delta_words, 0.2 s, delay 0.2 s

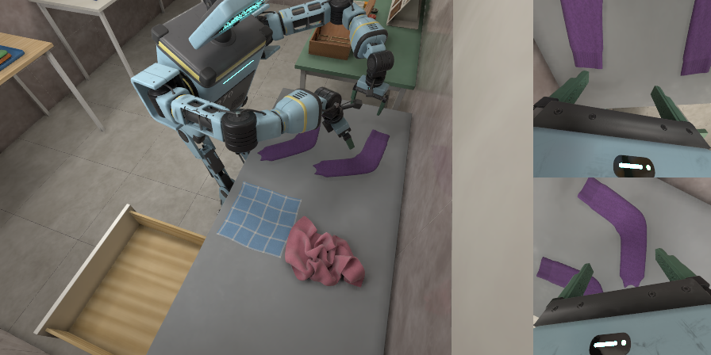R 256 798 741, 43 90 11, 32 -4 -95, 110. L 385 831 931, 0 100 1, -80 -1 60, 110. Base. Camera 1792, -3 82 57, 100 4 0

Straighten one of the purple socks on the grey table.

R left 43 down 8 near 10 tipnear 2 cw 8 tipleft 16 L up 1 tipaway 0
